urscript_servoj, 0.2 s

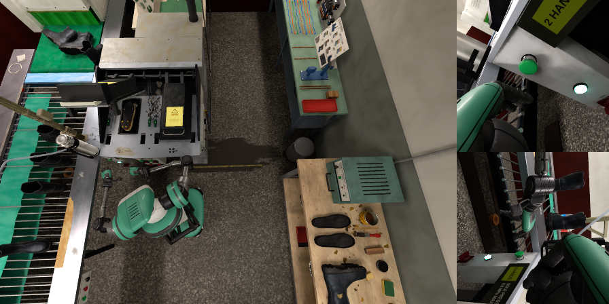R joints 69 35 -72 121 30 -54 -6, 501 61 870, 65 3 -76, 11 98 13, 0, tips 21 44 81, 17 48 125, 7 44 74, -10 40 66, -22 38 60. L joints 48 52 -52 83 18 -36 30, 654 351 694, 29 29 -91, -94 24 -23, 96, tips 15 12 123, 21 -104 125, 4 -106 125, -12 -107 122, -28 -105 102. Torso joints 178. Base. Camera -161 -474 2448, 23 -15 -96, -52 -86 1
servoj([1.2104, 0.6052, -1.2563, 2.1201, 0.5314, -0.9448, -0.1132]) # right
rq_move(255) # right
set_thumb([0.021, 0.044, 0.081]) # right
set_index([0.017, 0.048, 0.125]) # right
set_middle([0.007, 0.044, 0.074]) # right
set_ring([-0.010, 0.040, 0.066]) # right
set_little([-0.022, 0.038, 0.060]) # right
servoj([0.8295, 0.9081, -0.9137, 1.4504, 0.3149, -0.6251, 0.5303]) # left
rq_move(0) # left
set_thumb([0.015, 0.012, 0.123]) # left
set_index([0.021, -0.104, 0.125]) # left
set_middle([0.004, -0.106, 0.125]) # left
set_ring([-0.012, -0.107, 0.122]) # left
set_little([-0.028, -0.105, 0.102]) # left
set_torso([0.178])
set_base([0.000, 0.000, 0.0000])

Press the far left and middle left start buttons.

servoj([1.0672, 0.5735, -1.3155, 2.0648, 0.1728, -0.9020, -0.0044]) # right
set_thumb([0.022, 0.045, 0.081]) # right
set_middle([0.006, 0.043, 0.074]) # right
servoj([0.8846, 0.8012, -0.9284, 1.3259, 0.2977, -0.6154, 0.4965]) # left
set_thumb([0.016, 0.012, 0.124]) # left
set_index([0.021, -0.106, 0.124]) # left
set_ring([-0.012, -0.106, 0.122]) # left
set_little([-0.028, -0.104, 0.103]) # left
